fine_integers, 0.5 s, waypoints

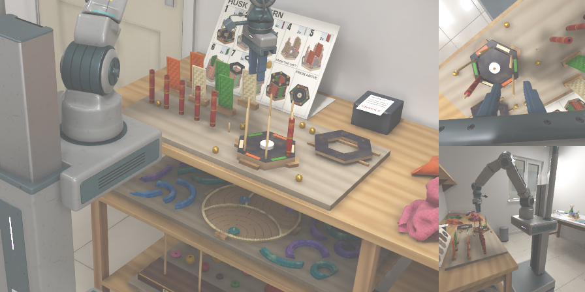R 486 -188 237, 0 -1 -100, 50 87 -1, 36. Base. Camera -1045 -1118 1027, 72 49 -50, 58 -81 5
48556,-18827,23745,8112,30312,-126,3606,0,0,0

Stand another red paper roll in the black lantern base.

50269,-4918,17043,8115,30321,66,3606,21,1,0
